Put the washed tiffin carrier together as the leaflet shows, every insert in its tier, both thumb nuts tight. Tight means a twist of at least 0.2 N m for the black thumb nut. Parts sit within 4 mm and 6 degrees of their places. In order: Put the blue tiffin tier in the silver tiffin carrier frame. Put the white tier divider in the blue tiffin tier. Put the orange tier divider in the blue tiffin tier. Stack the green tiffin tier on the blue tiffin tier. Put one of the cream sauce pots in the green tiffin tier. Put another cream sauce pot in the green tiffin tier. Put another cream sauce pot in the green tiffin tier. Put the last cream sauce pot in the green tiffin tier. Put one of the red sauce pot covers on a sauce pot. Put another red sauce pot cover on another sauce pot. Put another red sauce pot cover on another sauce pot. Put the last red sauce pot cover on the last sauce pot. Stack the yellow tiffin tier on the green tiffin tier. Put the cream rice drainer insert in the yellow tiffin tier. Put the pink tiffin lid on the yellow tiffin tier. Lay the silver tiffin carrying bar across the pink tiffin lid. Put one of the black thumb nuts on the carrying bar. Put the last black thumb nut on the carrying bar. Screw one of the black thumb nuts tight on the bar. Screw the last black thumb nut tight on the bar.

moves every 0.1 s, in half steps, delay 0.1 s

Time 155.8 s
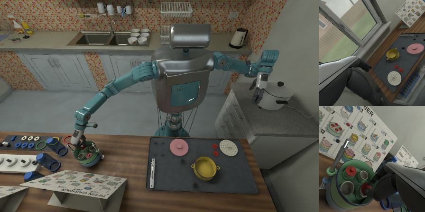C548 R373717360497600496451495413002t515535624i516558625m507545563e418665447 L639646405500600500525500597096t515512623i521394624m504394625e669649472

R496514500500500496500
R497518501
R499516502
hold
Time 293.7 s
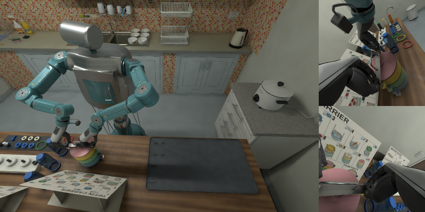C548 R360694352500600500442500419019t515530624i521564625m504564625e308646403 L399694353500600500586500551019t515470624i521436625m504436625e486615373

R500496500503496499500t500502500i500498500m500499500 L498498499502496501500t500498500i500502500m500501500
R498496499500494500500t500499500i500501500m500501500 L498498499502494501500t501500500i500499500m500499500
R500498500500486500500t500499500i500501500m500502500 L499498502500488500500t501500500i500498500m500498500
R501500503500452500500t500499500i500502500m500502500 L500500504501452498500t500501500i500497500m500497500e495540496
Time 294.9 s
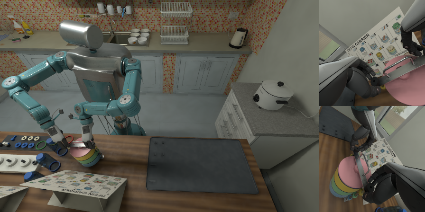C548 R360694353499600501572501431032t515523625i521570626m504570625e288635415 L399693353499600501461499592032t515476625i521430625m504429625e460628368

R502498496499444497500 L501502498498446499500
L501500498498478499500
L500500500
R500500500
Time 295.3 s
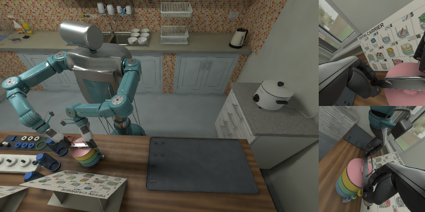C548 R360694353501600500587500451032t515523625i521570626m504570625e289635414 L399694353500600500440500580032t515476625i521430625m504429625e454628369

hold
hold
hold
R500502500
L500502500
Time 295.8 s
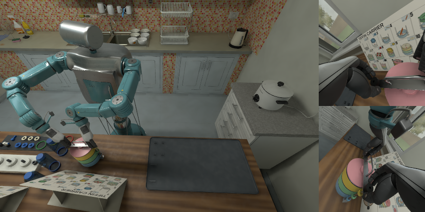C548 R360694353500600500587500451032t515523625i521570626m504570625e290635414 L399694353500600500440500580032t515476625i521430625m504429625e454628369

hold
hold
hold
Rt500506500i500494500m500496500 L500498500t500495500i500505500m500504500
R499500502499502502500i500493500m500495500 L499498502500502500500m500505500
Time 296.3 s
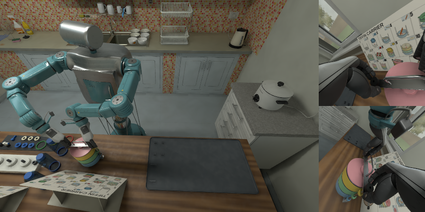C548 R360694352500600500587500451031t515524625i521570626m504570625e290636414 L399694353500600500441500580031t515476625i521430625m504430625e454628369

R499498502499504502500t500506500i500493500m500495500 L499498502500504500500t500495500i500505500m500505500
R499498502500504500500t501500500m500495500 L500500500500504500500t500495500i500505500m500505500
R500500500500504500500t501505498i499495498m500499499 L500500500500504500500t500497499i500502499m501500500
R500500500500508500500t501510497i499492497m500499499 L500500500500508500500t501493498i499504498m500500499
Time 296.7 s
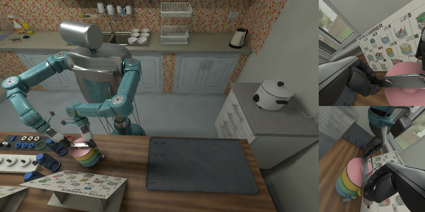C548 R360694353500600500586500449022t515527625i521564626m504564626e289635414 L399694353500600500442500582021t515472625i521435626m504436625e454628369

R499500502502534501500t501512497m500499499 L501500503500534500500t501491497i499506498m500501499
R498500504502562501500i500492498m500498499e492500509 L500500504500564500500t501491497
R498500504500580500500t502511497i500491497m500497499 L500500504500580500500t500491497i500507498
R501500503500588500500t502512497i499489497m500496499 L501500503500588500500t500490497i500509498m500502499e573472503
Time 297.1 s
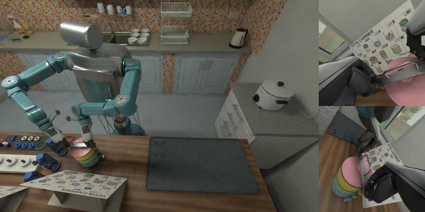C548 R360694353499600501561501421019t514530624i522564626m504565625e288635416 L399694353500600500477500597020t516470624i521434625m504435625e463625368

R502500501498594499500t503513496i499488496m500495498 L501498503502592501500t499489497i500510497m500503499
R504500500498602499500 L503500503502600501500t499488497i499511497
R503498499500610500500 L503500503500608500500t500487497i499512497m501504499e588474519
R503498499500608500500e573522449 L504500502500608500500
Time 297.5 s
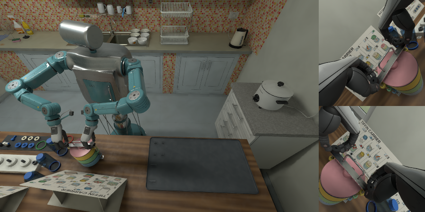C548 R360694353501600500504500400019t514530624i522564625m504565625e292639413 L399694354500600500537500593019t515469624i521434625m504435625e475622370

R502498496500604500500 L502500501502604501500
R501498498501580503500 L500500500502580501500
R500498500501540503500 L498498499501540503500
hold
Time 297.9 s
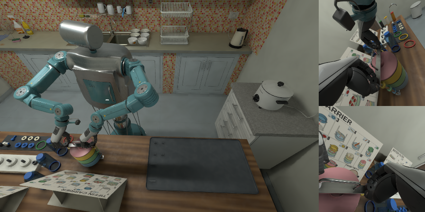C548 R360694352500600500442500418019t514530624i522563625m504565624e308644403 L399694353500600500586500551019t515469624i521435625m504435625e485614373

Lt500492498i500508498m500503499
L500500500500500500500
Lt500491497
hold
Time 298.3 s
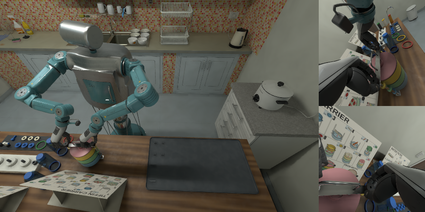C548 R360694352500600500442500418019t514530624i522563625m504565624e308645403 L399694353500600500586500551020t515470624i522435626m504436625e486614373

Rt503510497i499491497m501497499 Lt500493498i499506498m500502499
Rt501504499i500497499m500499499 L499500502500498500500t500498500i500502500m500501500
R498496499500496500500t500499500i500501500m500501500 L497500501498496499500t500501500i500499500m500499500
R498498499500494500500t500499500i500501500m500501500 L498500499498494499500t500501500i500498500m500498500
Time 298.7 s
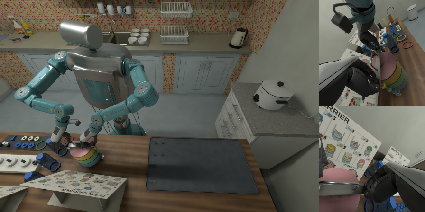C548 R360694352500600500443500418020t514529624i522564625m504565624e308644403 L399694353500600500586500552021t514471624i521435626m504435625e486614373

R497498501500488500500t500498500i500502500m500502500 L499500502500488500500t500501500i500498500m500498500
R498500504500452500500t500498500i500502500m500503500 L501502503501452498500t500502500i500497500m500497500
R500502504500412500500t500497500i500504500m500504500e431476538 L504502502500412500500t501505500i500496500m500495500
R498502505500390500500t500497500m500502500 L500498500499390502500
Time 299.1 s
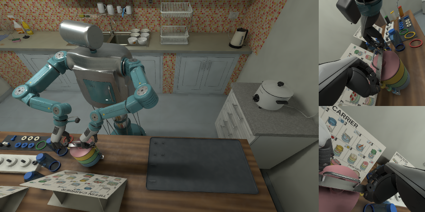C548 R360694352500600500464500407026t514527624i522567626m504568625e304644405 L399694354501600500571499571026t514473624i522432626m504432625e485617373

R498500504500388500500i500503500 L498498499499388502500
R499500502501394498500i499502500m500501501e447470540 L496500498500396500500t500501500e411524483
R497502501501402498500t501499501i499501500e465458524 L498500499500404500500
R496500498501410498500 L498500499499410497500
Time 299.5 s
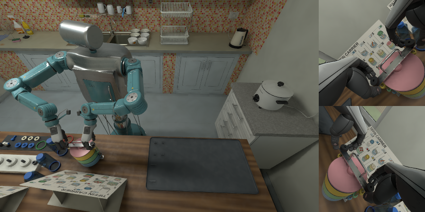C548 R360694353499600501540501408031t514524624i521570626m504570625e290638414 L399694353499600500502500600033t515477624i521429626m504429625e472624369

R497500497501418498500t501499500 L501502498499416497500
R500500496499422497500 L502502496501420498500e434512502
R502500496498442499500 L502500496501442498500
R503498499498470499500 L501498498498472499500
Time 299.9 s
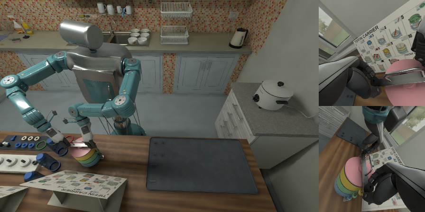C548 R360694353500600500583500445032t515523624i521570626m504570626e289633415 L399694353500600501445499584033t515477624i521429626m504429625e457629369

L501500503500494500500
hold
hold
R498502499500502500500t500503500i500496500m500496500 L498500499t500496500i500504500m500503500
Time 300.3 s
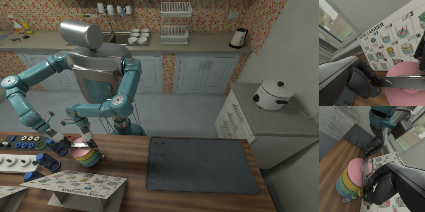C548 R360694353500600500587500451032t515523624i521570626m504570626e290634414 L399694353500600501440500580033t515477624i521429626m504429625e454629369

R497502501502504501500t500505500i500494500m500494500 L498500499498504499500t500494500i500506500m500504500
Ri500494500m500494500 L498500499i500506500m500504500
R500500500500504500500t500504500i500495500m500495500 L498500499499504502500t500495500i500505500m500504500
Rt500504500i500499499 Lt500500499i500501500m500504501
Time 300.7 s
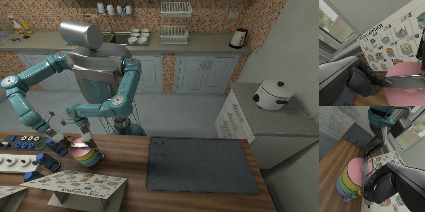C548 R360694353500600501586501449023t515527624i521565626m504565626e290633414 L399694353500600500442501581024t515473625i522434626m504433625e454629369

R500500500500508500500t500501499i500497499m500499499 L500500500500508500500m500504500
R499500502500534500500t501507498i500494498m501497498 L499500502500534500500t501494498i499506498m500500499
R498500504500560500500t501513497i499490498m501495498e489496510 L500500504500562500500t501488497i499510497m500501498e543476497
R500500504500576500500t502515496i499489497m500494498 L501500507500576500500t501488498m500501499
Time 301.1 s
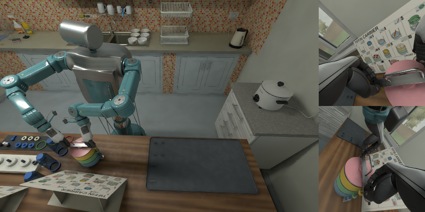C548 R360694353500600501572501431020t515529624i521564625m504564625e288632415 L399694353500600500462500593020t516471624i521436626m504435625e459627368

R502500505500586500500 L502498505501586498500t500490498
R503498503500592500500t502512496 L503500503503592499500t500489497i500511497m500503499e582476507
R504498500500600500500 L504500502502600501500t500487497i499512497
R504498500500608500500 L505500504502606501500t500486496i499513496e588472519
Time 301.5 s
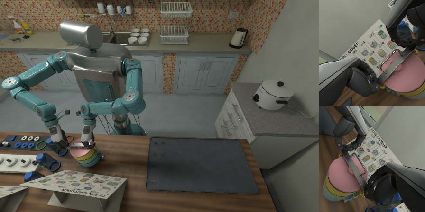C548 R360694353500600501516501401019t515530624i521564625m503564625e292637412 L399694353500600500526500596019t516470624i522435626m504435625e475622370

R503498499499610502500 L503500503500608500500t500487496m500504499
R502498496499606502500e579522449 L501500503500604500500
R502498496499584502500 L500500500502582501500
R502498501499544502500 L501498498501544503500
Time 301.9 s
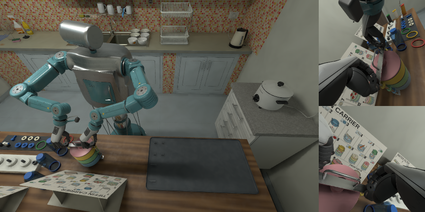C548 R360694352501600500447500415019t514529624i521563625m503563625e306641403 L399694354501600500583499556019t514470624i521436626m503436625e485615373

R501498503
Lt501491498i500509498m501502499
hold
L500500500500500500500
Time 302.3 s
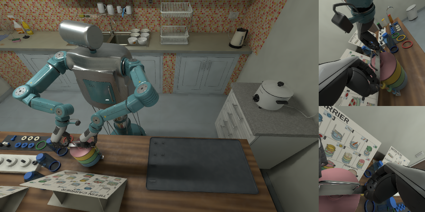C548 R360694352500600500442500418019t514529624i521563625m503563625e307642403 L399694353500600500586500551019t514470624i522436626m504435625e486614373

Li499509497
Rt502508498i500494498m500497499 Lt500495499i499505499m500501500
R500496500501498498500t500501500i500499500m500499500 L500500500500496500500t500499500i500501500m499500500
R500496500503496499500t500499500i500501500m500501500 L500500500500494500500t500501500i500499500m500499500
R500496500500494500500t500498500i500501500m500502500 L500500500500494500500t500501500i500498500m500498500
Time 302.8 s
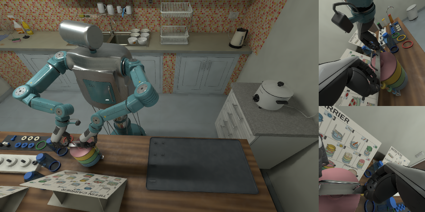C548 R360694352500600500443500418020t514529624i521564626m503564626e307642403 L399694353500600500586500552021t514471624i522436626m504435625e486615373

R500498500500474500500t500498500i500502500 L502502501501476498500t500502500i500498500m500497500
R500502504500434500500t500497500i500502500m500502500 L504502502501436498500t500502500i500497500m500497500e490544493
R499502506500402500500i500504500m500504499e426476544 L502500501500402500500t501504500i500494499m500496500
R498502505500390500500 L500498500497386501500m500497500
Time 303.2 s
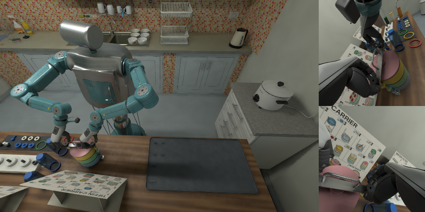C548 R360694353500600501463501407025t514526624i521566626m503566626e302641405 L399694354501600501572499569026t514473624i522432626m504432625e485619373

R497500503500390500500i500503500m500503500 L496498498497390501500i499497499
R496502500501398498500t501499500m501502500e454466535 L496500498498398499500i499500500e411520485
R496502500501406498500m501501500 L498500499501406498500t500501500i500502500e411506489
R498500499499414497500 L501500498501414498500i500502500
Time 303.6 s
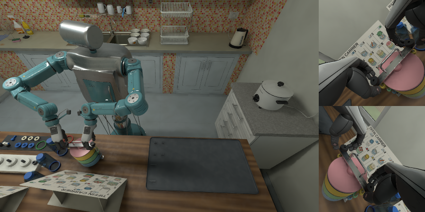C548 R360694354499600501538501408031t514525624i521570626m503570625e289635414 L399694353499600500503500600033t515476624i521428625m504429625e470626369

R500500496499422497500t500499500 L501500498498422499500e433514499
R501500494500428500500 L500500496498428499500e443506501
R502500496500452500500 L499500497500452500500
R502500501498478499500
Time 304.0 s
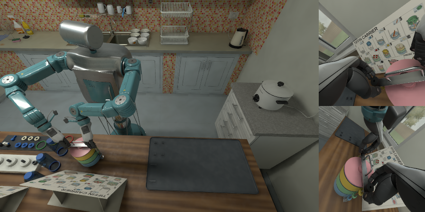C548 R360694353499600501582501443032t515524624i521570626m504571625e289631414 L399694353500600500447500585032t515477624i521429625m504429625e456628369

hold
R500498500500500500500
hold
hold
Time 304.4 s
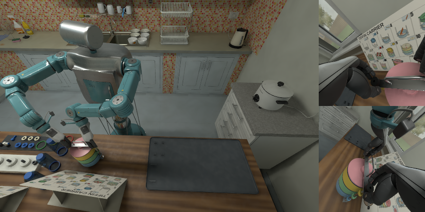C548 R360694353500600500587500451032t515524624i521570626m504571625e290632414 L399694353500600500440500580032t515477624i521429625m504429625e454628369

R499500502500502500500t500503500i500494499m500495500 Lt500495500i500504500m500505500
L499500502501502498500
R497500501500504500500t500503501i500495500m500495500 L497502501499504497500t500495500i500504500m500505500
R498500499500504500500t500503500i500496500m500495500 L498502499498504499500t500496500i500505500m500505500
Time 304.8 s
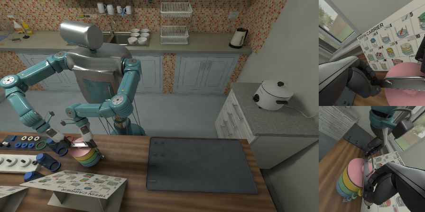C548 R360694353500600500587500450026t515526624i521566625m504567625e289632414 L399694353500600500441500581026t515473624i521432625m504433625e454628369

R498500499500504500500t500503500i500499500 L500500500500504500500t500501500m500504500
R500500500502508501500t500504500i500501500 L500500500502508501500t501498500i500501500m501500500
R499500502502532501500t500503499i499497499m500499499 L499500502500532500500t501492498i500503499m500500499
R498502504500558500500t501509498i499493498m500497499 L500500504500558500500t501486496i499507497m500502498e540478498
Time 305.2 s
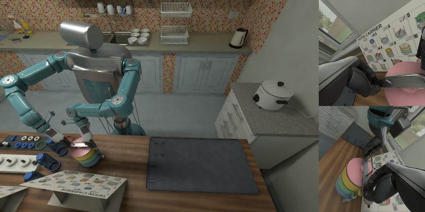C548 R360694353500600501583501445022t515528624i522565625m504564626e289631414 L399694353500600500446500584022t515472625i521434626m504436625e456628369

R500500504500574500500t502514496i499489497m500495498e496498505 L500500504500574500500t501486496i499508498
R503500503500582500500i499488497 L502498505500582500500i499509497m500504499
R504500502500588500500i499488497m501493498 L503498503502588501500i500510497
R504500502500596500500 L503498503502594501500i500511497e587476512
